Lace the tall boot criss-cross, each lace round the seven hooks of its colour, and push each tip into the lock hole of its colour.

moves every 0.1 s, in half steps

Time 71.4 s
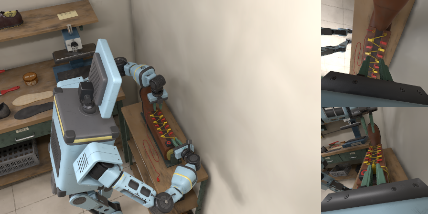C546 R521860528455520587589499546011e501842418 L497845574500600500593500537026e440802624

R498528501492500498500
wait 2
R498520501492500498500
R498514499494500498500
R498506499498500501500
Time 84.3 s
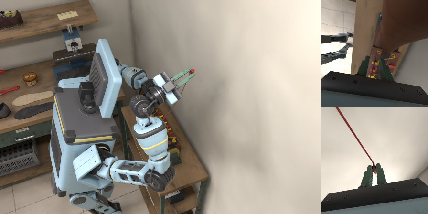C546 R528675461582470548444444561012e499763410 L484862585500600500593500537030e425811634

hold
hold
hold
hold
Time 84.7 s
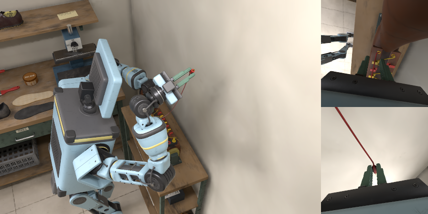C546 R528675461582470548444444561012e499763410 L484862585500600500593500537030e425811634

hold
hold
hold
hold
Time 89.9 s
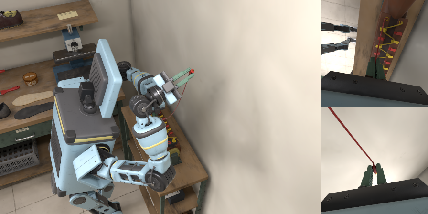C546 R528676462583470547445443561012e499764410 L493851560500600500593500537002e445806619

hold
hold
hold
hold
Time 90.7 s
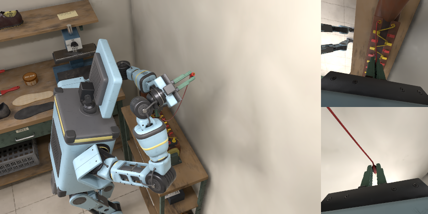C546 R529682463584474547447442562012e500766409 L498849567499600500593501537002e444805620

R509552513495504511500 L552494570e494486505
R506564516496506513500 L548508562
R505578518494506515500 L549528558
R507584519493506517500 L552550557501500498500
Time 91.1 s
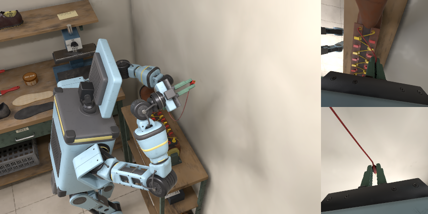C546 R531695467588484545455440566012e501771407 L509851581499600500593501537002e444804620

R507580519493506517500e501520488 L547566553
R507570519494504515500 L534576546
R506554514494504513500 L522584532
R508538509495502509500 L513582519e500530492
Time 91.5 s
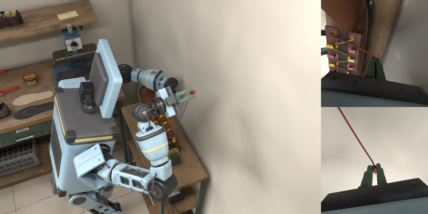C546 R532711470591495542464439571012e502775405 L517867591499600500593500537002e446812618

R510526507 L505566504
R512514503499500502500 L501546488
R510500501 L499524462
R507486498501500498500 L497506441
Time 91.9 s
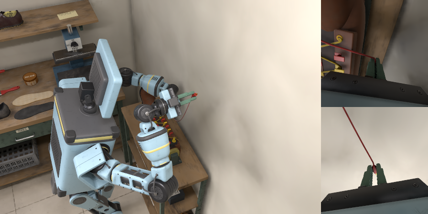C546 R535714471591498542466439571012e502776405 L518878588500600500593500537002e446816616

R504478495501500496500 L491492439
R502472492504498495500 L486484450
R502462492505496491500 L487462467
R505454491505496489500 L489440482
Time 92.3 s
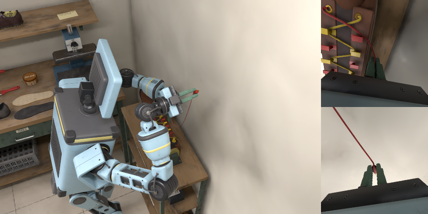C546 R535708470590493543462439570012e502775406 L515874577500600501593499537002e448815614

R504448487505496489500 L476430491
R504442487505496489500 L461434492e484466526
R505428485506496485500e495478509 L455456491
R505418483507494483500e495474511 L459474490499500502524
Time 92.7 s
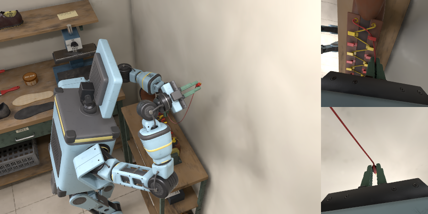C546 R537695467588484545455440566012e502772407 L508861575501600500593499537002e445809619

R504444487503496488500 L475488493
hold
hold
L501500496
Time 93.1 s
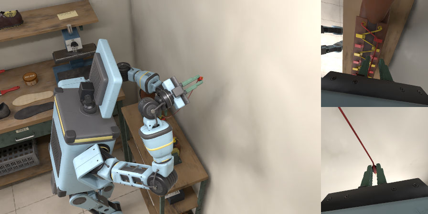C546 R537688465586479547451442564012e502769409 L505859574500600500593500537026e444809620

R500498500 L501498482
R501496498501500498500 L504496466
L508480450
R501500496 L515460442
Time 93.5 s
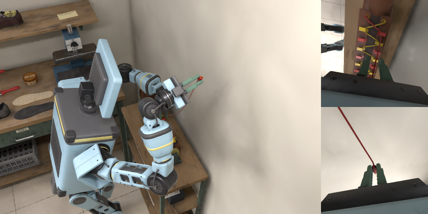C546 R537687465586478546450442564012e502769409 L506857568500600500593500538026e447808617

L519448437
L519446437
L519446437
L518446441
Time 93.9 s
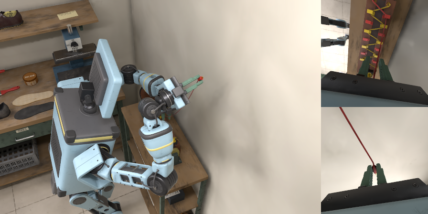C546 R537687465586478546450442564012e502769408 L510846554500600500593500538026e456802606

L514458452
L508468465500502500500
L504484480
L502494494
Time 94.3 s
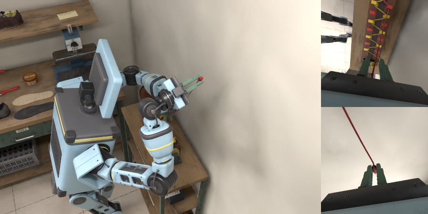C546 R537687465586478546450442564012e502769408 L512838546500600500593500537026e460798599

hold
L501500502500500500474
R500498500
hold
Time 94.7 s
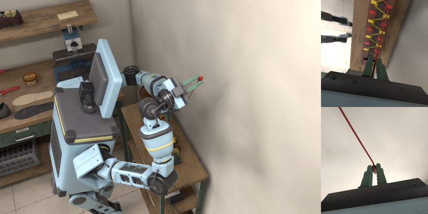C546 R537687465586478547450442564012e502769409 L513838546500600500593500537005e460798599

hold
R500502500
R498514506499500502500
R497522512498502506500
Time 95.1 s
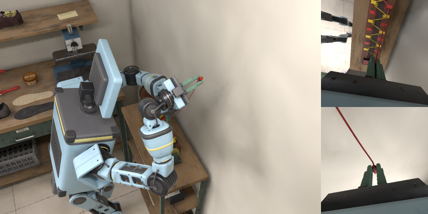C546 R537688465586478547450442564012e502770408 L512838546500600500593500537002e460798599

R497516510
R498506506
hold
hold
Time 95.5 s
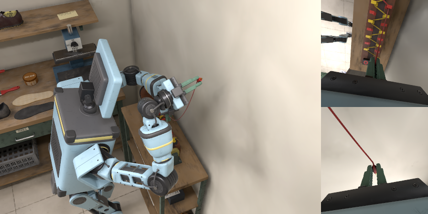C546 R537690467587480546452441565012e502770409 L512838546500600500593500537002e460798599

hold
hold
hold
hold
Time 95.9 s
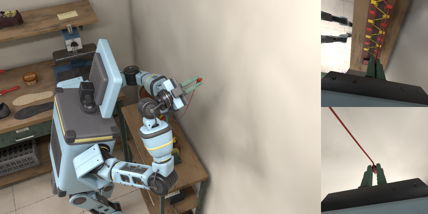C546 R537690467587480546452441565012e502770409 L512838546500600500593500537002e460798599

hold
hold
hold
R500502500 L496500501
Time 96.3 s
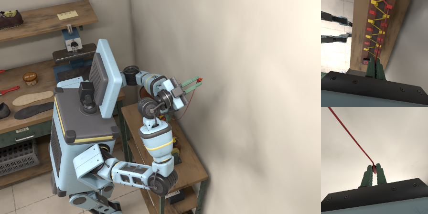C546 R537690467587480546452441565012e502770409 L512838546500600500593500537002e460798599

R499514504499500502500 L480498504e488492519
R498528506500502506500 L459494511501498498500e480480534
R496534507498502508500 L433488516e469474549
R496536507496502507500 L415486519e463482556
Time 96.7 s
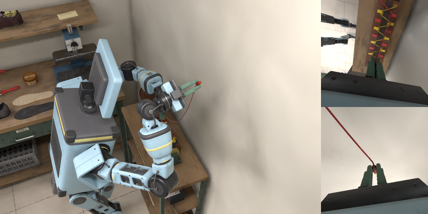C546 R536696468588484545455440566012e502772407 L502837548501600500593499538002e455795606

R497546510495504509500 L410490523e459494555
R497558512494504513500 L412496524e458500550
R495572515494506515500 L414514516
R495586517492506519500 L414534508501500502500
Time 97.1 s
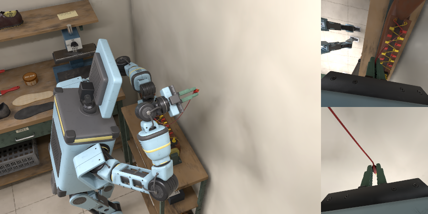C546 R535710471591495542464439570012e502775406 L482838552501600500593499538002e446795618

R492590519492506519500 L418546509
R492594519490508520500e502518492 L421554514
R494598521490508520500e501514496 L428562518499500502500
R492594521490506518500e503518497 L436568521
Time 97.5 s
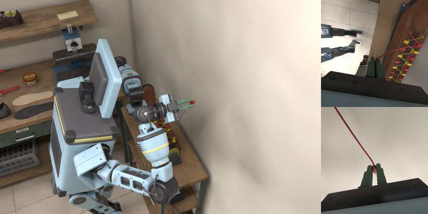C546 R534731475592510537476439576012e503779404 L466850556500600500593499538002e439802626

R494590519490506518500e504516499 L444580519
R494574515494504515500e504514501 L458586515
R497558512496504513500 L472592509
R498542508499502510500 L486588504
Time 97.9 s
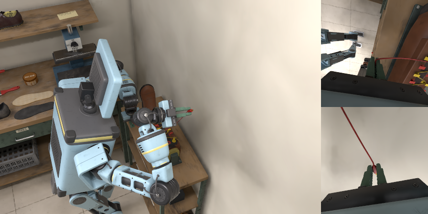C546 R533746478592521533485440579012e504783404 L457869558500600500593500537002e431813630

R498528506500500506500 L498570499
R499514502501500504500 L507548492
R501498498500500500500 L522524469
R502486494499500496500 L540506449e557504456
